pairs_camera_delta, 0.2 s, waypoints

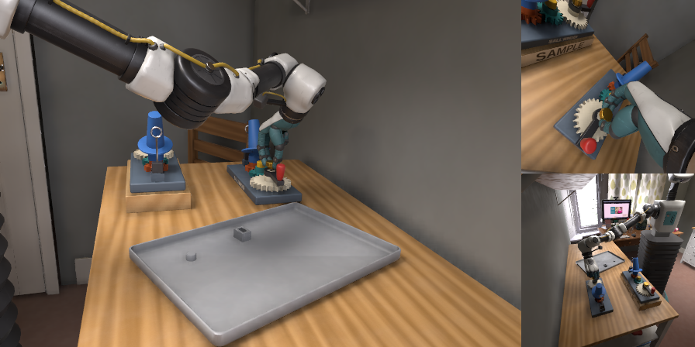R 27 -28 1006, -2 95 32, -51 -28 81, 21, tips 15 28 124, 23 63 125, 6 64 125, -11 43 56, -22 42 51. Base. Camera 354, 4 -96 -29

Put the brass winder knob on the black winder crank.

position x=+0 y=+3 z=+1 rotation rx=+0.0 ry=+0.5 rz=+0.2 grip=-15 thumb thumb_x=+0 thumb_y=+17 thumb_z=-5 index index_x=-1 index_y=-8 index_z=-2 middle middle_x=+0 middle_y=-9 middle_z=-4 ring ring_x=+0 ring_y=+0 ring_z=+0 little little_x=+1 little_y=+0 little_z=+0 | base forward=+0 left=+0 turn_left=+0.0
